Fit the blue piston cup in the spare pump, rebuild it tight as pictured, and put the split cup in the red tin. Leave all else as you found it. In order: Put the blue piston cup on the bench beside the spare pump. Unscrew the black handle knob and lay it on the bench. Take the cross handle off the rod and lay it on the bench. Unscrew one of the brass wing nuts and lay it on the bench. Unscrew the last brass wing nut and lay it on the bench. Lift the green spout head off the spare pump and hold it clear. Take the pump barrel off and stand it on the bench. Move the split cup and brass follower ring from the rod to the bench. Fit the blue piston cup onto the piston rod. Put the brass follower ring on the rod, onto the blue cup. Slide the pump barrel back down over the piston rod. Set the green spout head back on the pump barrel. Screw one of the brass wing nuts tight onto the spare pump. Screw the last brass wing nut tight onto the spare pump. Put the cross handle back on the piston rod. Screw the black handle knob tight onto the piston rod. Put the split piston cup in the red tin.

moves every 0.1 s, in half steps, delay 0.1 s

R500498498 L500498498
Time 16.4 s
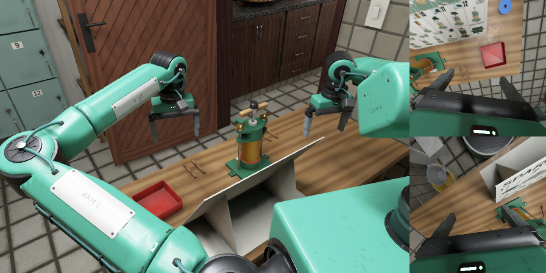C535 R585632437500600500402500479110e672591409 L469624422500600499402500478110e415583348

R500494498 L500494498
R502482498e498484502 L502482498e502484504
R502466498e498466502 L502464498e502466504
R502452496e498458502 L502452496e502456504
R500446496e496456502 L500446496e502456504
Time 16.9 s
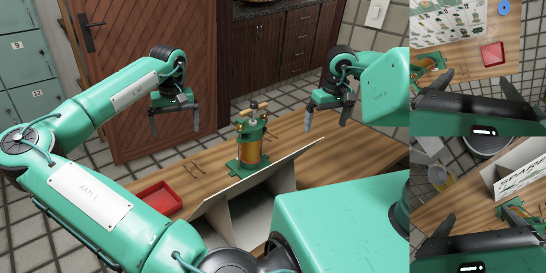C535 R585627437500600500402500479110e672587409 L469619422500600499402500478110e415578348

R500446498e496454502 L500446498e504456504
R500456500e496460502 L500456500e502460504
R502460498e498462502 L500460498e502462504
R502462498e498462502 L502460498e502462504
R500464498e498464502 L502464496e502464504
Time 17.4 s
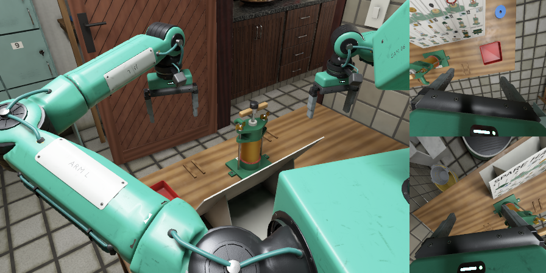C535 R585614437500600500402500479110e672575409 L469606422500600499402500478110e415566348

R500474498e498470502 L502474498e500468504
L500488498
hold
hold
hold
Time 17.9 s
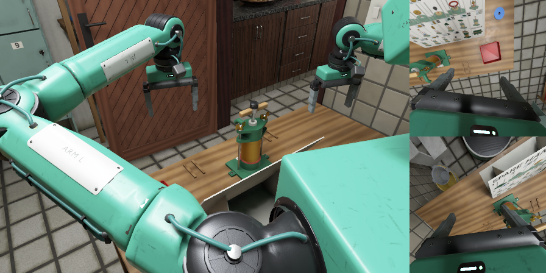C535 R585610437500600500402500479110e672569409 L469602422500600499402500478110e415560348

hold
B499501501
B496505505
B489513513
B481523521
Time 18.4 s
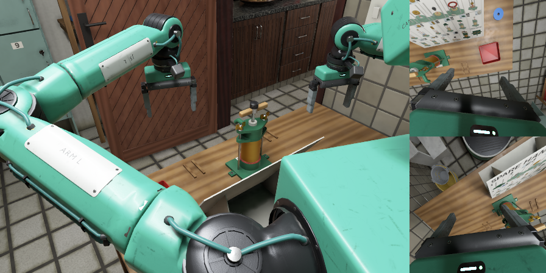C535 R581610435500600500403500477110e668568408 L466602419500600499403499477110e412560343

B474531529
B468537536
B463542541
B460546544
B458547546
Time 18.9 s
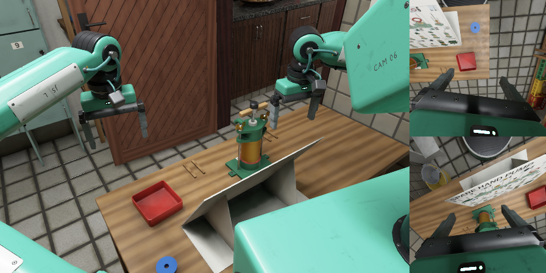C535 R548610415500600500406500465110e643568401 L436602385500600499406500465110e395560309

B458547547
B459546546
B462544543
B466539538
B472533532
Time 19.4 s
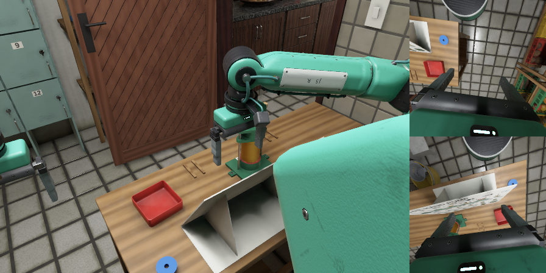C535 R509609383501600500414501450110e604568385 L403602333501600499414500449110e376560251

B478525525
R506500504 B485517517
B493509508
B499504500
B502504495
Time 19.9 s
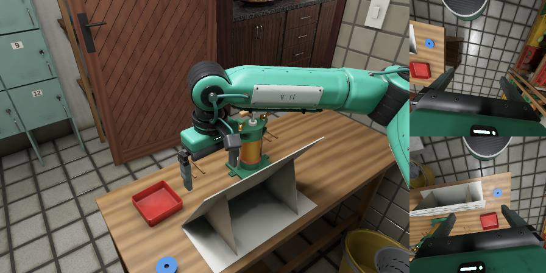C535 R495609368500600500417501444110e587569375 L393601311500600500417500444110e371560223

B502509491
B502515486
B503520482
B504524478
B505528474
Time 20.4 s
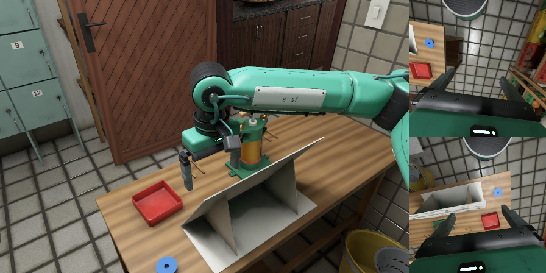C535 R495609366500600500414500449110e587568368 L390601316500600499414500448110e362560229

B507533469
B508537465
B508541462
B508544458
B509548455
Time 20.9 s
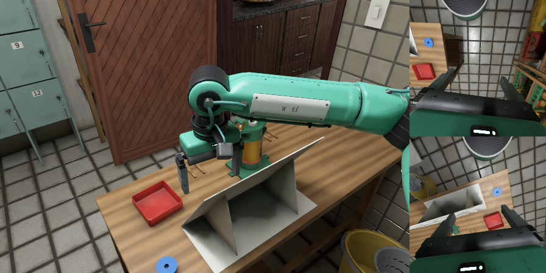C535 R495610362500600500408500461110e585568351 L384602327500600499408500461110e344560244

B511552452
B512555449
B512557446
B512560444
B513562442
